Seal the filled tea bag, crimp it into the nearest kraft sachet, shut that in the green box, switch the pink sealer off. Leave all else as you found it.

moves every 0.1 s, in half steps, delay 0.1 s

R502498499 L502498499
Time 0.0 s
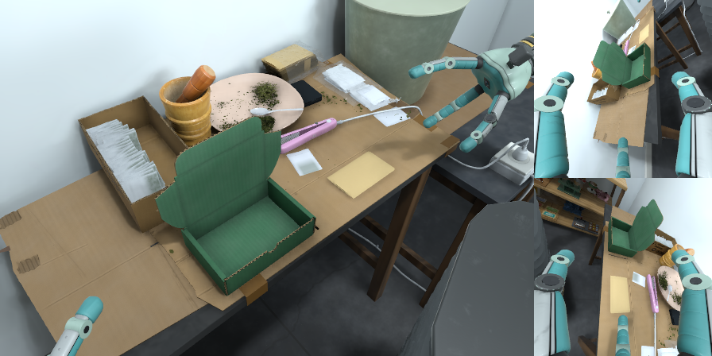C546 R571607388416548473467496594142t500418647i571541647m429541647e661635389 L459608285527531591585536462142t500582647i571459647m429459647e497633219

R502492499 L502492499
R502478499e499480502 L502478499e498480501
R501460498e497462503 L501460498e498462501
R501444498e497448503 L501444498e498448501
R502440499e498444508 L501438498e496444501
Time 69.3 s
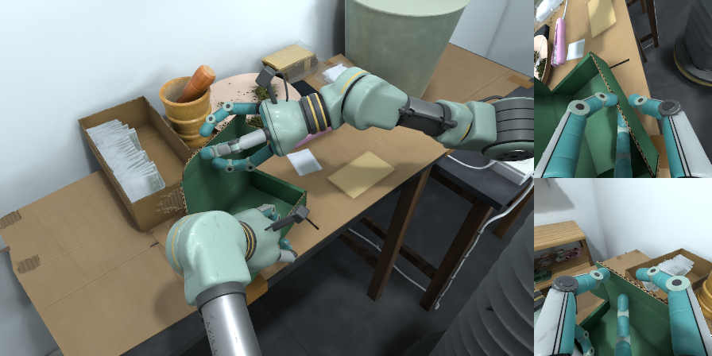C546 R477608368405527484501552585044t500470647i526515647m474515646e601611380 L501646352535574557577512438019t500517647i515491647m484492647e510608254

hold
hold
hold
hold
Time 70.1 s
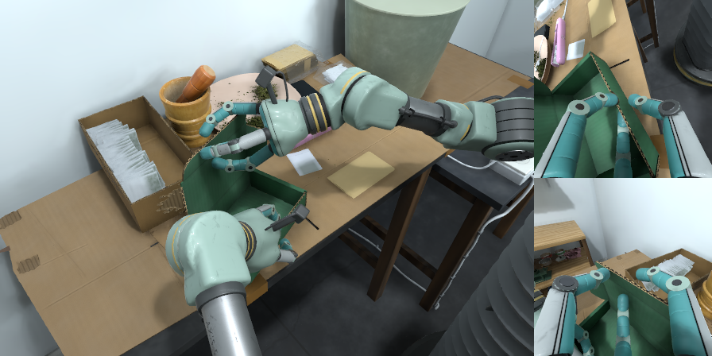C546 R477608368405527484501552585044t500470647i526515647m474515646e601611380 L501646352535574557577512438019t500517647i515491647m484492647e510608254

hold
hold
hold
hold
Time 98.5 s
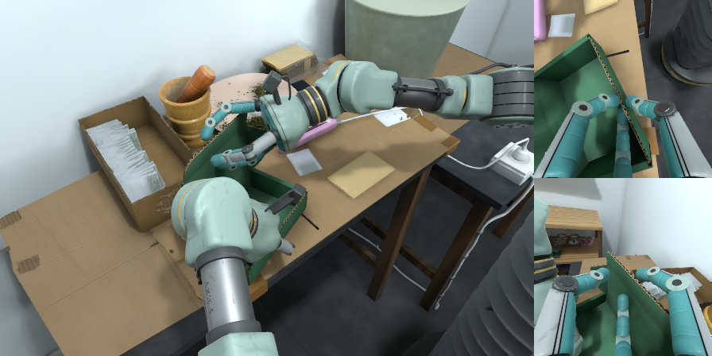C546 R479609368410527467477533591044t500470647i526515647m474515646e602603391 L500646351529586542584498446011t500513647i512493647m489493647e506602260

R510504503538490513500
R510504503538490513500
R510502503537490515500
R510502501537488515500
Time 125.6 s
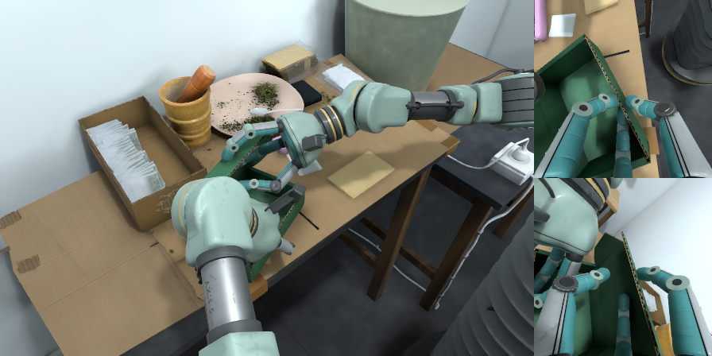C546 R486618367409526467459464584044t500470647i526514646m475517646e609608395 L500646351529586543584498446011t500513647i512493646m489493647e506602260

R503520490467510486500
R503520490470508487500m496504501 Li499504499
R502518492478506489500i485495496m498502501
R501516496488504492500m499501500
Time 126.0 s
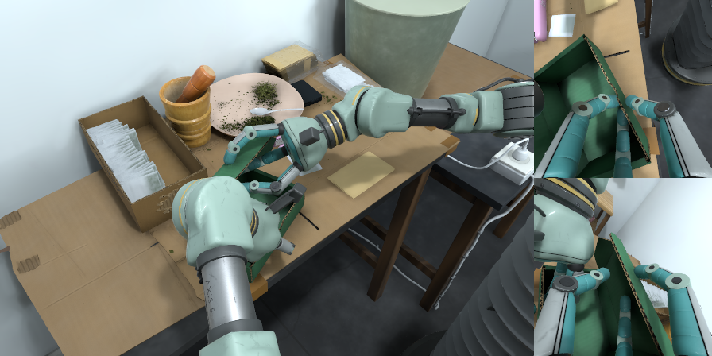C546 R487619366409526467463483591047t500470647i528509645m472521648e610611393 L500646351529586542584498446011t500513647i512493646m488493647e506602260

R501512498493502494500i483499497m499500500
Ri484500497m501500500
Ri488499497
Ri493499498m502502500
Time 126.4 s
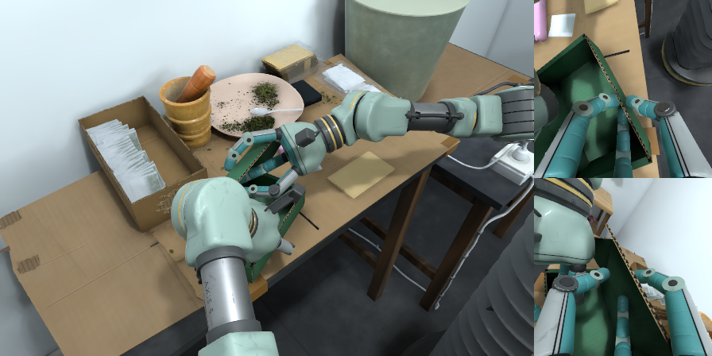C546 R486622365409527467464490593042t500470647i519512645m471517647e610612392 L500646351529586542584498446011t500513647i512494646m488494646e506602260

Ri496499498m503501500 Li499502499m500501500
Ri498499499 Lm501500500
Ri500499499m503501500 Lm500499500
Ri501499499m504501499
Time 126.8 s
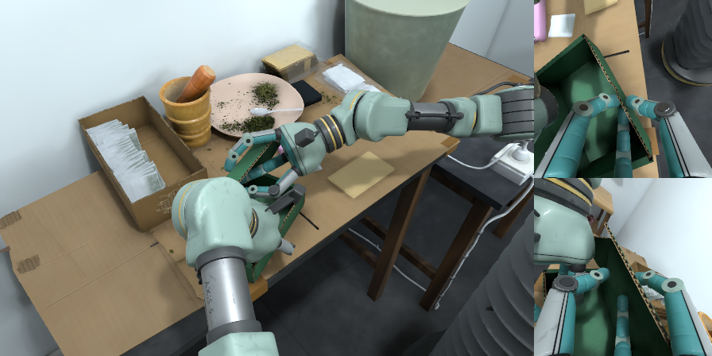C546 R487622365410528467463490593040t500470647i518513645m472516647e610612391 L500646351529586542584498446010t500513647i512495646m489495646e506602260

Ri502500500 Li499501500
Ri502500500 Li499500500
Ri503500501m503501500
Ri503500501
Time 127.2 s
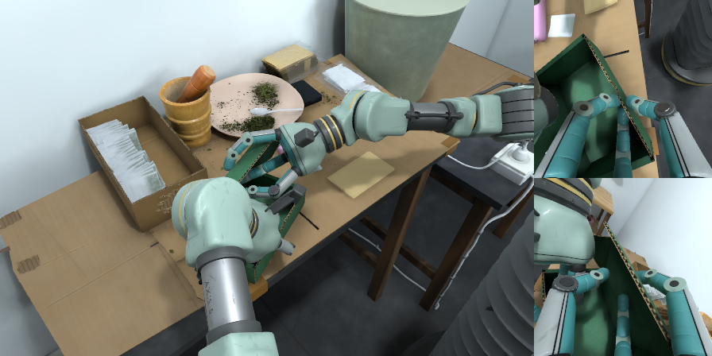C546 R486622365410528467463490593041t500470647i521514645m474516647e610612392 L500646351529586542584498446010t500513647i511495646m488494646e506602260

Ri503500501 Li500499500
Ri503500500
hold
Ri502500500m501500500
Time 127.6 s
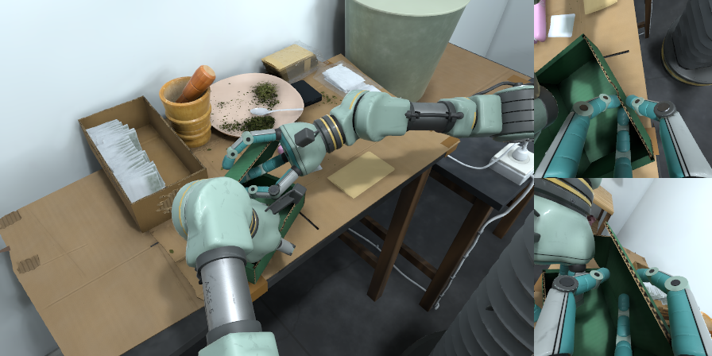C546 R487622365410528467463490592043t500470647i525514646m475516647e610612392 L500646351529586542584498446010t500513647i511494646m488494646e506602260

Rm500500499
Ri501501500m500499499
Rm499499500
hold
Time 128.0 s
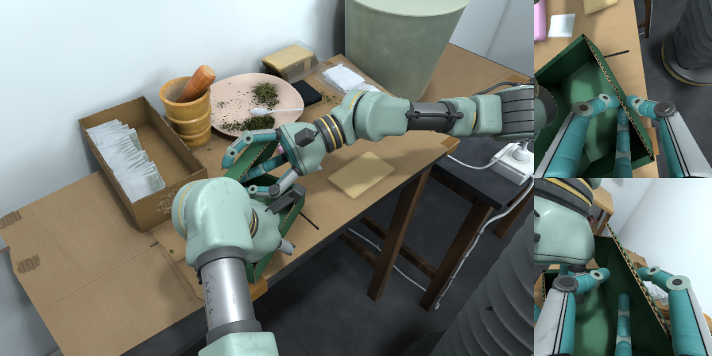C546 R487622365410527467463490592043t500470647i526514646m476516646e610612392 L500646351529586542584498446011t500513647i511494646m488494646e506602260

Rm499500500
Rm499500500
hold
Ri499500500
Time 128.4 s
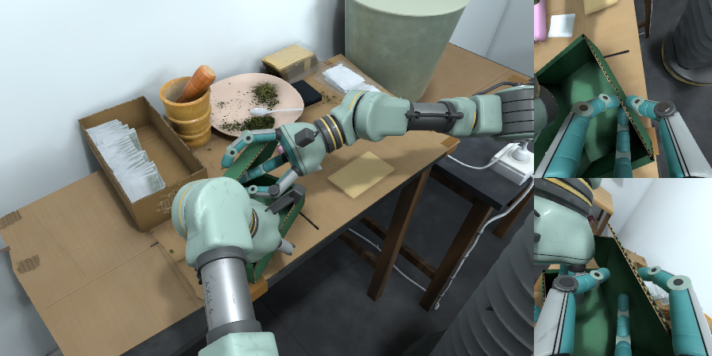C546 R487622365410527467463490592045t500470647i527515646m475515646e610612392 L500646351529586542584498446011t500513647i511494646m488494646e506602260

hold
hold
Ri499500501
hold
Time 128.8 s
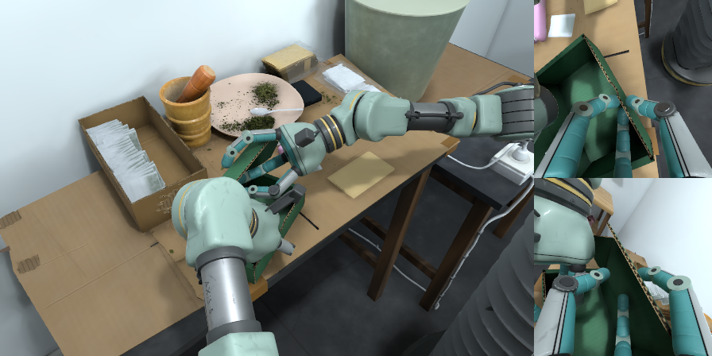C546 R487622365410527467463490592045t500470647i527515646m474515646e610612392 L500646351529586542584498446011t500513647i511494646m488494646e506602260

hold
Ri499499500
hold
hold
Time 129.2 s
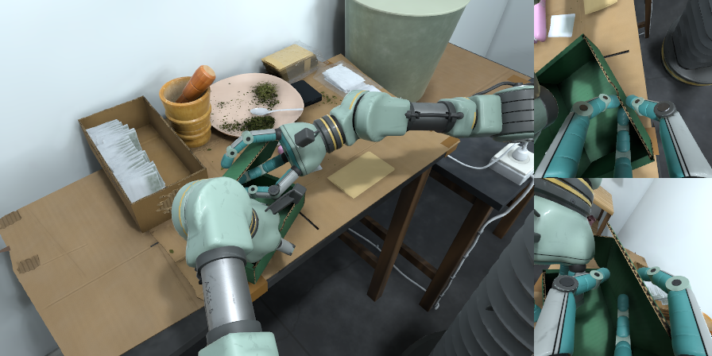C546 R487622365410527467463490592044t500470647i526515647m474515646e610612392 L500646351529586542584498446011t500513647i511494646m488494646e506602260

hold
Ri499500499
hold
hold
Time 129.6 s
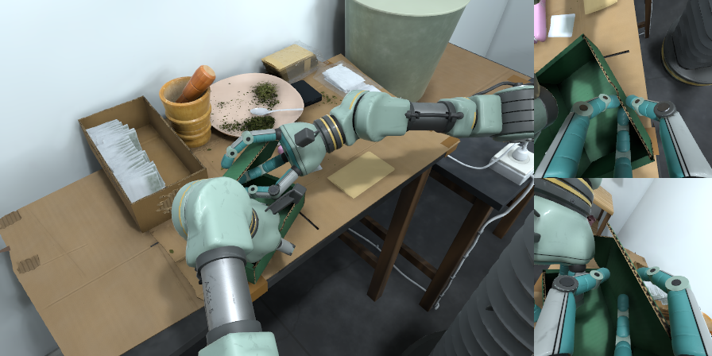C546 R487622365410527467463490592044t500470647i526515647m474515646e610612392 L500646351529586542584498446011t500513647i511494646m488494646e506602260

hold
hold
hold
hold
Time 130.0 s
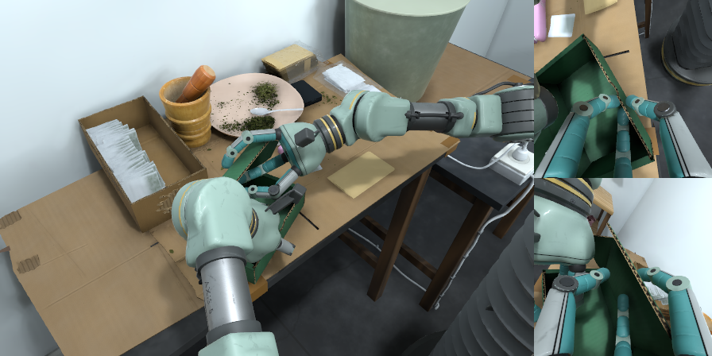C546 R487622365410527467463490593044t500470647i526515646m474515646e610612392 L500646351529586542584498446011t500513647i511494646m488494646e506602260

hold
hold
hold
hold
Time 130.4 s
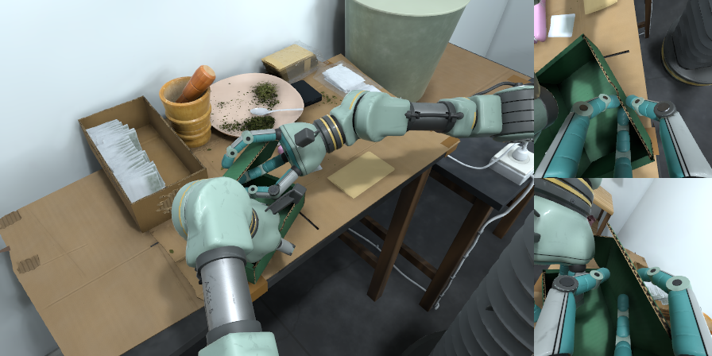C546 R487622365410527467463490593044t500470647i526515646m474515646e610612392 L500646351529586542584498446011t500513647i511494646m488494646e506602260

hold
hold
Ri500499500
hold
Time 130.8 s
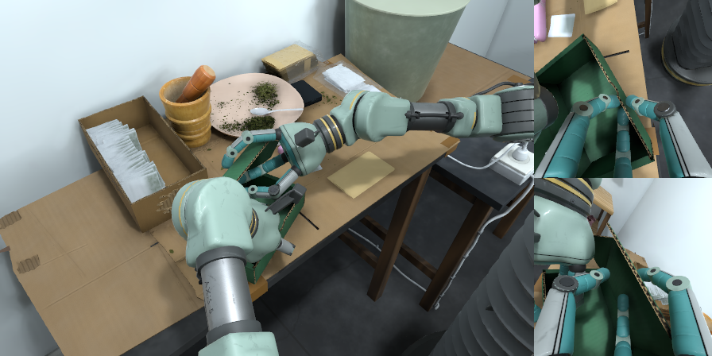C546 R487622365410527467463490593044t500470647i526515646m474515646e610612392 L500646351529586542584498446011t500513647i511494646m488494646e506602260

hold
hold
hold
hold
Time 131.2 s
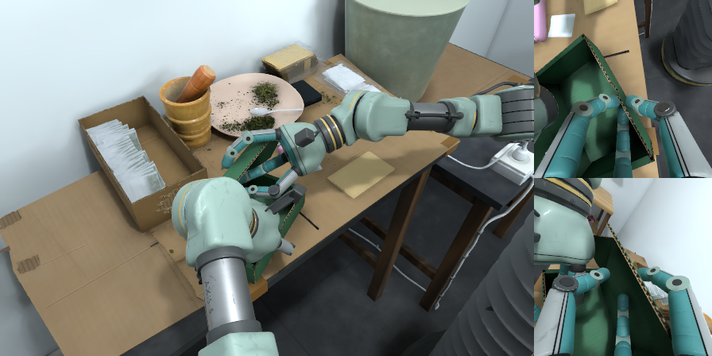C546 R487622365410527467463490593044t500470647i526515647m474515646e610612392 L500646351529586542584498446011t500513647i511494646m488494646e506602260

hold
hold
hold
hold
